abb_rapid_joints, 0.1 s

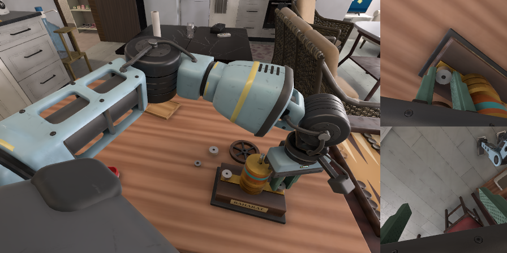R joints 137 35 55 132 63 97 7, 14 -527 1052, 0 0 -100, 0 100 0, 110. L joints 125 16 -101 89 -84 80 -60, 517 33 880, 0 0 -100, -73 68 0, 24. Torso joints 379. Base. Head 40 42. Camera 189 53 1288, 57 47 -67, 64 -77 0
T_ROB_R: MoveAbsJ [137.1,34.7,55.0,131.7,62.7,97.5,7.3], vmax, fine, tool0;
T_ROB_R: g_MoveTo 110.0;
T_ROB_L: MoveAbsJ [124.8,15.7,-101.4,89.3,-84.5,80.1,-60.4], vmax, fine, tool0;
T_ROB_L: g_MoveTo 24.3;
Set_torso [378.9];
Set_base [0.0,0.0,0.0];
Set_head [39.7,42.0];

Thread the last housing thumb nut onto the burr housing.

T_ROB_L: MoveAbsJ [124.0,15.9,-100.3,89.5,-85.7,80.9,-86.9], vmax, fine, tool0;
T_ROB_L: g_MoveTo 0.3;
Set_base [0.0,0.1,0.0];
Set_head [39.6,42.0];
